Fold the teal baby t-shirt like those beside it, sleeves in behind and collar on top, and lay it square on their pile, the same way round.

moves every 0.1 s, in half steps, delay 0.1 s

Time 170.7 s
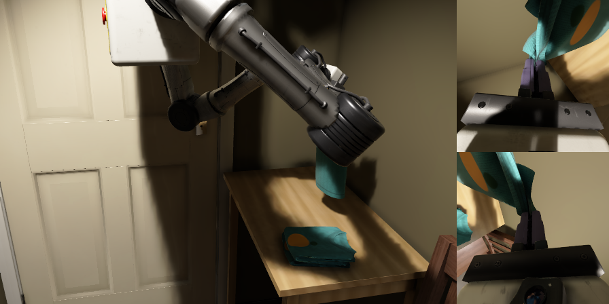C522 R579569514574558535552418525003e551555417 L565571541574558535448582475004e470589555

B528498500
B525499500
B513500498
B502500490
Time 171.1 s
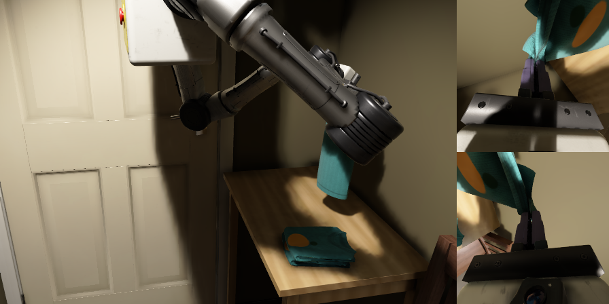C522 R588568516574558535552418525003e560555419 L575571544574557535448582475004e479589558

B498500475
B499500459
B500500445
B500500436
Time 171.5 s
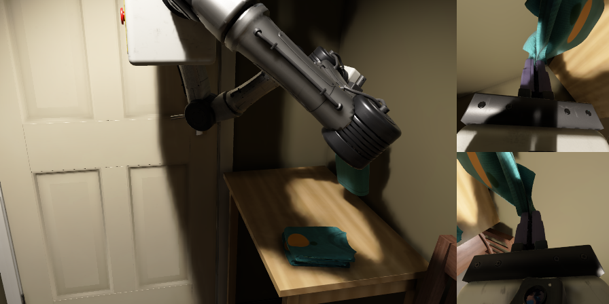C522 R590569507576558530554418521003e556555413 L578571536576558530446582479004e484589556

B500500432
B500500432
B500500437
B500500447
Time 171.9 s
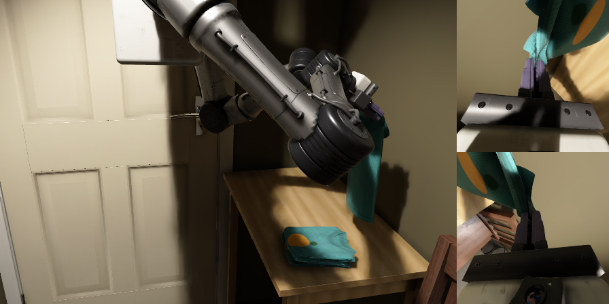C522 R590569482580558515557418510003e538555396 L585571513581557514443582490004e496589551

B500500461
B500500477
hold
hold
